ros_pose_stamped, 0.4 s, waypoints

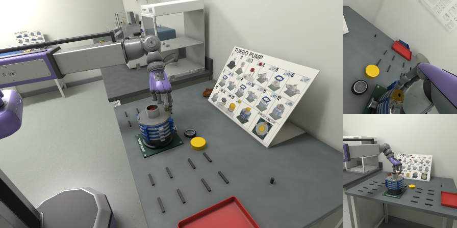R 658 -399 153, -1 1 -100, -35 -94 -1, 24, tips 15 28 122, 24 66 123, 6 67 122, -8 31 75, -17 31 66. Base. Camera 359 -954 516, 41 73 -54, 83 -55 -11
pose: {position: {x: 0.6581, y: -0.3991, z: 0.1533}, orientation: {x: -0.984, y: 0.180, z: 0.005, w: 0.005}}
gripper: {position: 0.0235}
thumb: {thumb_x: 0.0147, thumb_y: 0.0278, thumb_z: 0.1217}
index: {index_x: 0.0238, index_y: 0.0660, index_z: 0.1228}
middle: {middle_x: 0.0060, middle_y: 0.0667, middle_z: 0.1220}
ring: {ring_x: -0.0085, ring_y: 0.0307, ring_z: 0.0751}
little: {little_x: -0.0170, little_y: 0.0305, little_z: 0.0656}
base: {forward: 0.0000, left: 0.0000, turn_left: 0.000}

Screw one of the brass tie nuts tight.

pose: {position: {x: 0.6580, y: -0.3984, z: 0.1539}, orientation: {x: -0.957, y: -0.289, z: 0.003, w: 0.002}}
gripper: {position: 0.0243}
thumb: {thumb_x: 0.0151, thumb_y: 0.0253, thumb_z: 0.1219}
index: {index_x: 0.0238, index_y: 0.0626, index_z: 0.1228}
middle: {middle_x: 0.0060, middle_y: 0.0641, middle_z: 0.1230}
ring: {ring_x: -0.0085, ring_y: 0.0317, ring_z: 0.0781}
little: {little_x: -0.0180, little_y: 0.0325, little_z: 0.0706}
base: {forward: 0.0000, left: 0.0005, turn_left: 0.000}
